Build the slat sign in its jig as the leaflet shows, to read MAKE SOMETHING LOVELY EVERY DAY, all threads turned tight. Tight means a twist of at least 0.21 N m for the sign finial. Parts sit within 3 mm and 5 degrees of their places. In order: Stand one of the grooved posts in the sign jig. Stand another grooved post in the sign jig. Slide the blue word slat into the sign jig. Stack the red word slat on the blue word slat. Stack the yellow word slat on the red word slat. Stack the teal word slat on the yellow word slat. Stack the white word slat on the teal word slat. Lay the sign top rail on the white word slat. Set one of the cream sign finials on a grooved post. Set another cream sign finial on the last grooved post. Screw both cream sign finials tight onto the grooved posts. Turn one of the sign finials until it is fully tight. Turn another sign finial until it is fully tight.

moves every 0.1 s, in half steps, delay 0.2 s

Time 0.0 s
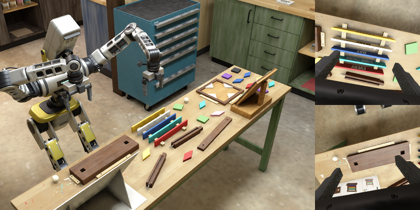C535 R409733585500600500571500570110e340691569 L495754651500600500571500570110e467696717

hold
R500496500 L500496500
R500488500e500486500 L500486500e500486500
R500474500e500472500 L500474500e500472500
R500462500e500462500 L500462500e500462500
R500452500e502458502 L500454500e498458500
R500450500e502456502 L500450500e498456500
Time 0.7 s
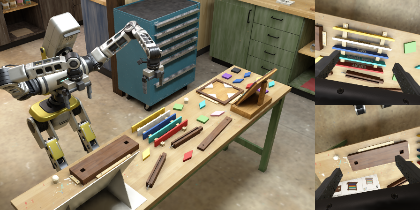C535 R409729585500600500571500570110e340688569 L495750651500600500571500570110e467693717

R500456500e500458500 L500454500e500458500
R500456500e500458500 L500456500e500458500
R500458500e500458500 L500458500e500458500
R500458500e500458500 L500458500e500458500
R500460500e500458500 L500460500e500458500
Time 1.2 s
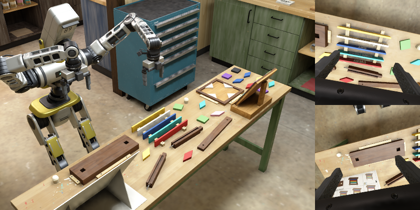C535 R409716585500600500571500570110e340676570 L495737651500600500571500570110e466682717

R500460500e500460500 L500460500e500458500
R500462500e500460500 L500462500e500460500
R500460500e500460500 L500460500e500460500
R500460500e500460500 L500462500e500460500
R500460500e500460500 L500460500e500460500
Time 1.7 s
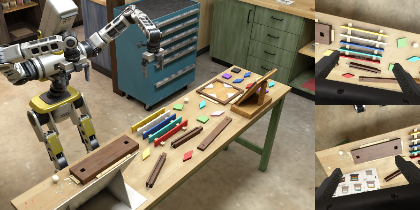C535 R409704585500600500571500571110e340663570 L495725651500600500571500570110e466668717

R500462500e500460498 L500462500e500460500
R500470500e498462496 L500468500e502462500
R500482500e498472496 L500482500e504474500
hold
hold
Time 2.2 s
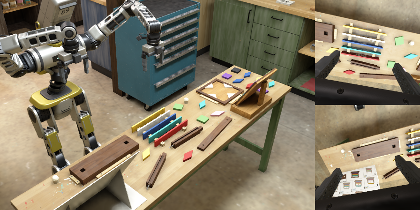C535 R409695585500600500571500570110e340654570 L495717651500600500571500570110e466660717

L500500500
hold
hold
B502500497
B510500487
B521499472
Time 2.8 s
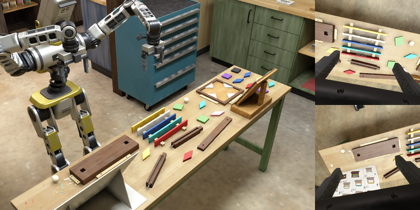C535 R409695585500600500571500570110e340653569 L495716651500600500571500570110e467658717

R501502494 L503502494 B533499456
B543498443
L501500494 B549497435
B551497432
B549497434
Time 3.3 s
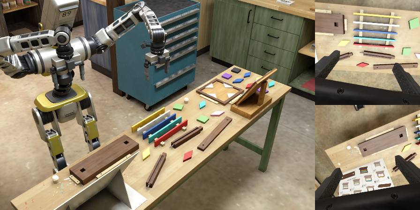C535 R405695567500600500581500559110e335653563 L501716619500600500581500559110e480658693

B544497441
B536498452
B525499465
L499498506 B513500482
hold
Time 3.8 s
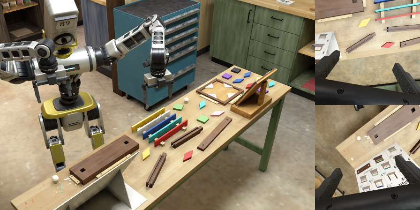C535 R396695540500600500592500540110e326653551 L500717570500600500592500540110e497658645

R501498506 L501498506
hold
hold
hold
hold
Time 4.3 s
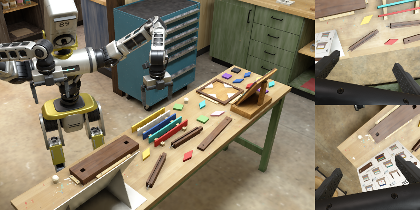C535 R395695539500600500592500539110e325653550 L500716567500600500592500538110e498658639

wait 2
L506500503
L513500510500498498500
L522498515500496496500
L530498521500496496500e500496518
L539498527501496494500e499496524
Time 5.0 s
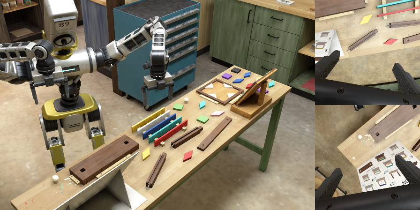C535 R395695539500600500592500539110e325653550 L501716568501600500592500539110e499659640

L545498533501494494500e501498530
L550500542501494494500e502502534
L557502549501494492500e501502540
L558506555501492492500e501506542
L559508561503492494500e503508545
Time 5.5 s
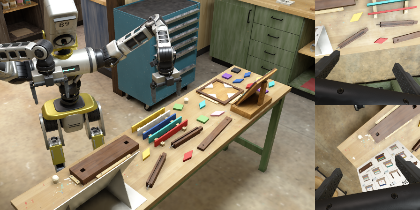C535 R395695539500600500592500539110e325653550 L512716576505600500590495543110e499658647

L561514569505492494500e503512547
L560518575505492494500e503516549
L553526579504494496500e502520551
L549534580506494499500e505524549
L543542579506496501500e505530547
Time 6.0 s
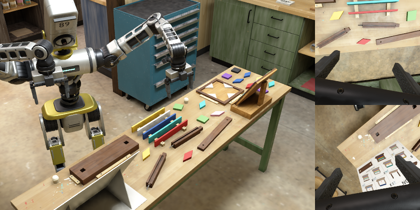C535 R395695539500600500592500539110e325653550 L530720595511599503586489550110e500663663

L537552579508498503500
L528560576507500505500
L520566571507504507500e506546539
L511574562509506509500e509550531
L502580553509510511500e509552525
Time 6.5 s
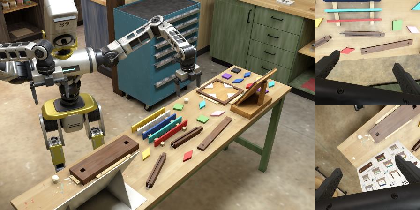C535 R395695539500600500592500539110e325653550 L540732614509599508585488551110e502671673

L493582543509514511500e510554519
L486584533509518511500e511558513
L482584520509522513500e511558505
L477582509509526513500e512556497
L472576499509528511500e513554489
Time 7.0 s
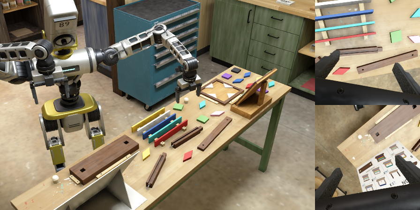C535 R395695539500600500592500539110e325653550 L540753627500599515591493541110e504685680

L471572491509532509500e514548483
L472566485509534507500e515542478
L472558479509536505500e513538471
L473550475509538505500e512536469
L477542473510538503500e512532467
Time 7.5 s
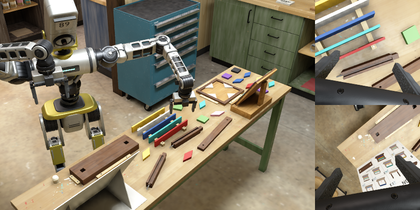C535 R395695539500600500592500539110e325653550 L533774627496597524599501513110e507699676

L481536472510538501500e512528465
L485528470510538499500e510522465
L491520469508538497500e510514463
L497514472509538495500e510502463
L501508474511536495500e511490459
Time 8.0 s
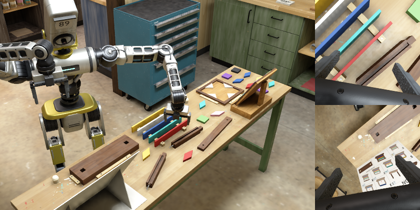C535 R395695539500600500592500539110e325652550 L527785619505594534597503478110e510707667

L505502476511534493500e508488463
L506498479509530491500e508486465
L508496481509528491500e506486468
L512492481509526491500e503490472
L514492485511524493500e503490474
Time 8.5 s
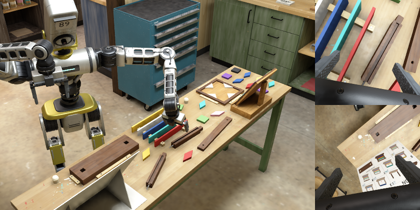C535 R395695539500600500592500539110e325653550 L527787612522590538585501447110e512705657

L513492489509520493500e502488478
L513490489507516493500e502488482
L511490491505514493500e502492484
L509490493505512494500e501492488
L507492495504510496500e503494490
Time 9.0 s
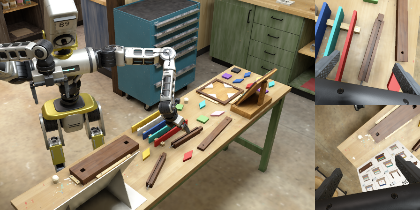C535 R395695539500600500592500539110e325653550 L530784608536585539572500431110e513702650

L506496497502506496500e501496494
L504498498
hold
hold
L498512500500500500482
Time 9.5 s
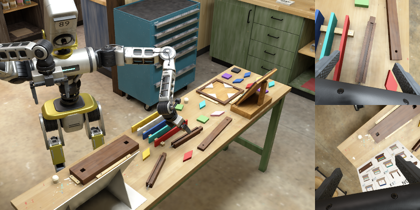C535 R395695539500600500592500539110e325653550 L532782607543582538567500426110e513701648

L498526500500500500462e499514492
L500532500e499518490
L502532500500500500478
L500532500
L500534502502500500495e499518494
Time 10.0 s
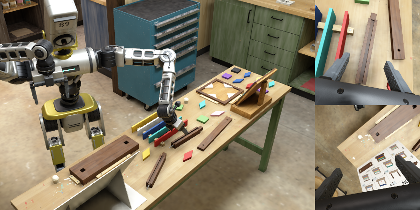C535 R395695538500600500592500539110e325653550 L532788607543582538567500426058e513703647

L498538500e499522492
L500544500500500500500
L500550500
L500552500
L500546500
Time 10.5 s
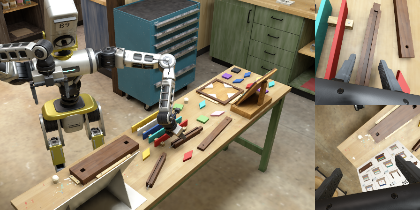C535 R395695539500600500592500539110e325654550 L532798607543582539567500426048e512708643

L500534500
L500518500
L500504500
hold
L500498500500500500460
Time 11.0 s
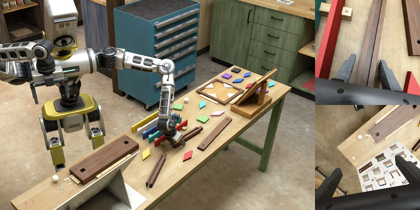C535 R395695539500600500592500539110e325654550 L532808607543582539567500426048e511713638

L500500500500500500460
L500500500500500500471
hold
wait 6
L500476502
L498450500
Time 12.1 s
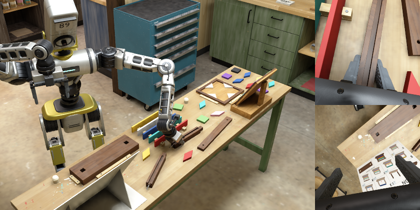C535 R395695539500600500592500539110e325654550 L532807607543582539567500426030e511713638

L489424493498500502500
L476410485495500506500e504464533
L451412470491500511500e503464527
L424424457486498515500
L404440445482498518500
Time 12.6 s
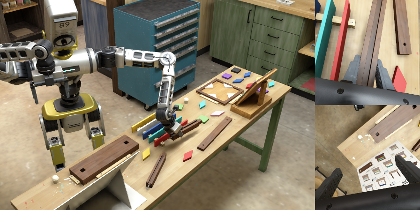C535 R395695539500600500592500539110e325653550 L528790605540584536567500426030e513707645

L394450438479500522500
L390456437479500524500
L389456435477498526500e499486470
L387456435477498526500e496482465
L387456435477498526500
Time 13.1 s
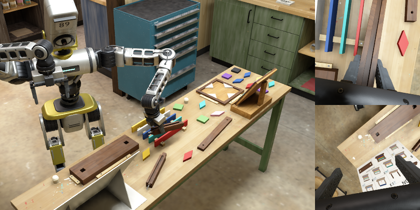C535 R395695539500600500592500539110e325653550 L501775590522595520567500426030e513702645

L385456435475498525500
L385456435473500527500
L382458436471500529500
L378458436468498533500e492496463
L376458436468498535500e494496465
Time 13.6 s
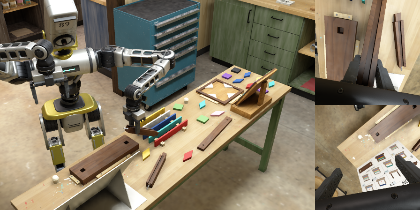C535 R395695539500600500592500539110e325653550 L470763573499600497568499427030e512699635

L376460438466498536500e490500463
L374460439461498540500
L374458439459496542500
L378460444459496544500
L383468446459498542500
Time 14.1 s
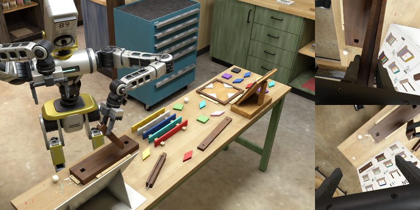C535 R395695538500600500592500539110e325653550 L437752557467588466570499429030e509699625

L398498456464498536500
L421526467473498529500
L454538483484500518500
L483538494
L496528500
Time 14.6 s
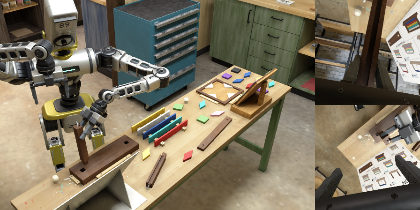C535 R395695538500600500592500539110e325653550 L411751547444560442572500430030e504713615

L498514500500500502500
hold
hold
hold
L500506498
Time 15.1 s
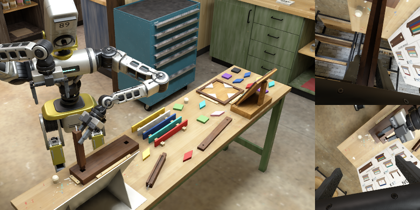C535 R395695539500600500592500539110e325653550 L410755546443558442572500430030e503719616

L498514496498500500500
L498518498
L500520500
L500520500
L500524500
L500524502e496508502
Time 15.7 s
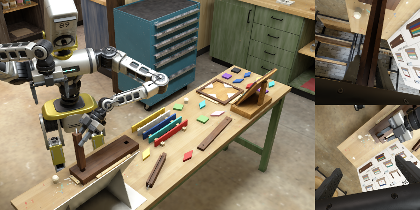C535 R395695539500600500592500539110e325653550 L410760546443558441572500430030e502722616

L500522500
L500512500
hold
hold
L500502500502500500518
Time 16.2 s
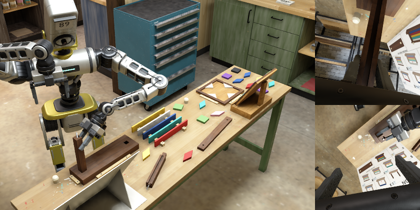C535 R395695539500600500592500539110e325653550 L410764546443557441572499430030e502724616

hold
L500500500
hold
hold
hold
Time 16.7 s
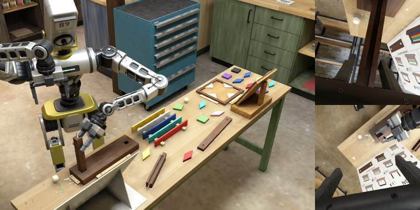C535 R395695539500600500592500539110e325653550 L410765546443558441572500430048e502724616

hold
L513488514
L527474527
L544464539502498498500
L557466545507498495500
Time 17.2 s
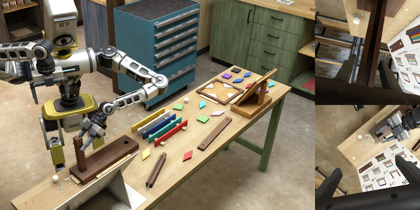C535 R395695538500600500592500539110e325653550 L411764547443558441572500430048e503723618

L576486537520496486500
L592510525535492480500
L607532516547488473500
L615544513554488468500
L619546512556488466500e497466477
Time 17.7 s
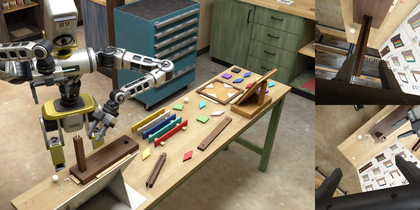C535 R395695539500600500592500539110e325653550 L429759556451570448575503434048e510709630

L621544514558486466500
L625542514558486464500
L625542514558486464500
L623540514558486464500
L621538516558486464500e472498428
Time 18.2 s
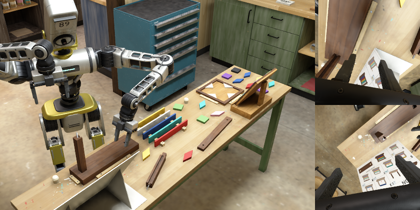C535 R395695539500600500592500539110e325653550 L461770559482598488584509447048e509701625

L619536516556488464500e462504423
L613532513552488466500e456516423
L595536511546490471500
L572540508535492478500
L542544505520496484500
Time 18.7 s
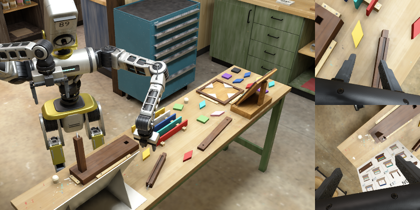C535 R395695539500600500592500539110e325653550 L493780563511592538592505461048e501703608

L520540500509500491500
L506526499
hold
hold
hold
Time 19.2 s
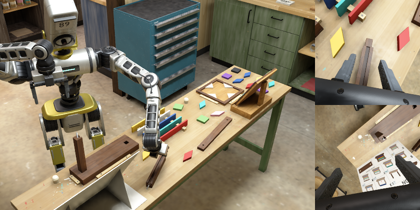C535 R395695539500600500592500539110e325653550 L504790564520582554594500465048e493712598

Le498494496
Le493478489
Le490476483
Le488472485
Le486474482
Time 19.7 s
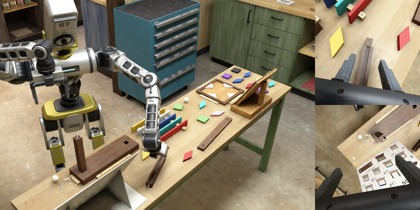C535 R395695539500600500592500539110e325653550 L504790564520582554594500465048e492710597

Le486476484
Le484476484
hold
hold
hold
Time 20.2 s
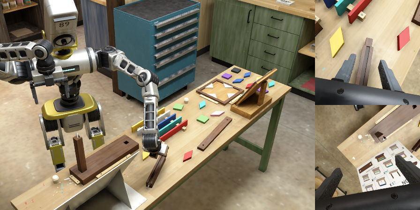C535 R395695539500600500592500539110e325653550 L504790564520582554594500465048e488703593

L500504500
L500516500
L500532500
L500548500500498500500e496552502
L500556500e495564506
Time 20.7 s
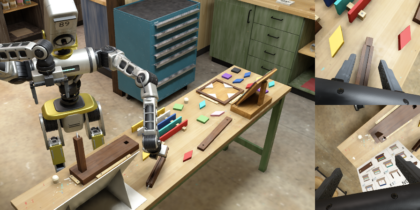C535 R395695539500600500592500539110e325653550 L504792564520582554594500465048e488704592

L502552502e492556503
L502540500e490544501
L500530500e492536501
L500524500500500500500e492528503
L500514500
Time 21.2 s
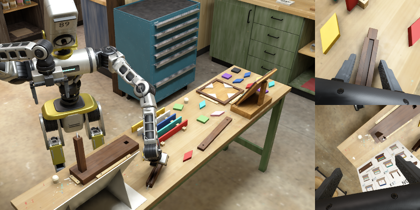C535 R395695539500600500592500539110e325653550 L504805564519582554594500466048e485718593

hold
hold
L500500500500500500460
L500500500500500500460
L500500500500500500466
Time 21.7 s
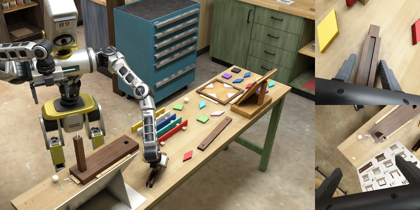C535 R395695539500600500592500539110e325653550 L504807564519582554594500466047e484721593

hold
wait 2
L500478500
L500450502e530468516
L502418504504508504500
L501402510509518511500
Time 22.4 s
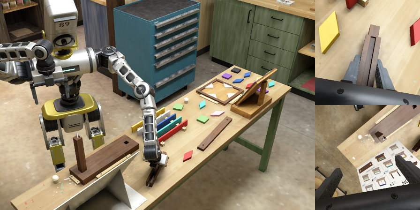C535 R395695538500600500592500539110e325653550 L504804564520582554594500466030e485720593

L502418520518534518500
L503448530525548527500
L502470536527556531500
L502480534527558531500e511480509
L504484535527558529500
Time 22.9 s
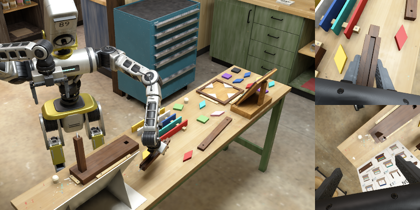C535 R395695539500600500592500539110e325653550 L504785569524577559578521441030e494708599

L502484532527556529500
L504484533527556531500
L505484531529558531500
Re500500500 L503484530527558531500e512480515
L501486530527556531500e512480517
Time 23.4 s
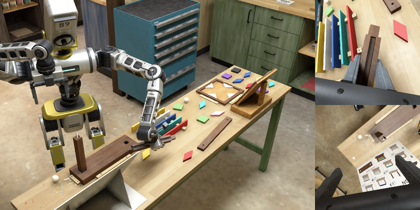C535 R395695539500600500592500539110e325653550 L506781578536570561528555421030e498703603

L497486530529556531500e512480519
L489486527530556534500
L481486524530554534500
L475486523532552534500
L465486522534550536500
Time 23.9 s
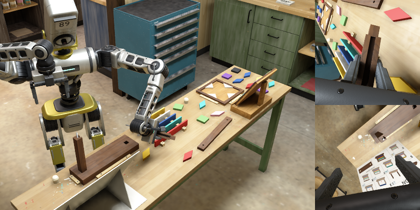C535 R395695539500600500592500539110e325653550 L504777586548567557469574440030e501698608

L457486521534548536500
L449486520536546536500
L444486518538546537500e484486478
L436488515540546537500e478484467
L430486514542544537500e476494465
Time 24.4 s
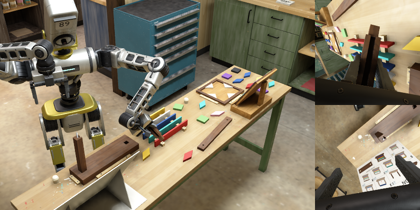C535 R395695539500600500592500539110e325653550 L493773592553565555427568489030e501696609

L426486514542542537500e472504463
L426488514542542537500
L426488514544542535500
L426492512542542535500
L436516511537536530500
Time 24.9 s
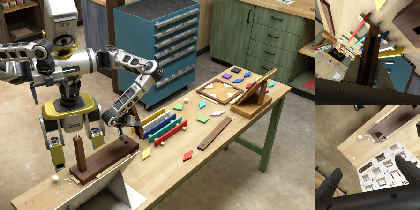C535 R395695538500600500592500539110e325653550 L474770596555561557417533544030e494695600

L449542508527528525500
L471550505517516514500
L490542501506506505500
L498528500e491510493
L500512500e496504498
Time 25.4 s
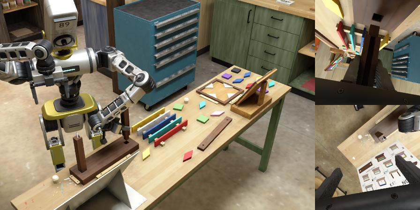C535 R395695539500600500592500539110e325653550 L461777599557557559428501569030e485705590

L500504500
hold
hold
hold
L500506500500500502500
L500514500
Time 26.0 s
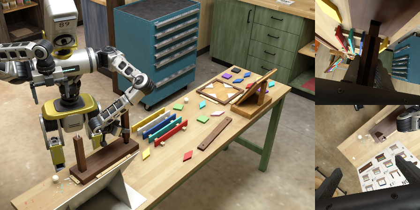C535 R395695539500600500592500539110e325653550 L461780599557558558428501569030e484707590

L500518500
L500518500
L500520500
L500524500
L500524500
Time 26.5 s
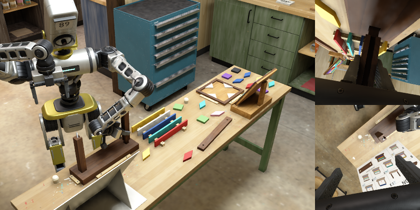C535 R395695539500600500592500539110e325653550 L461784599557558559428501569030e484709590

L500522500
L500514500
hold
hold
hold
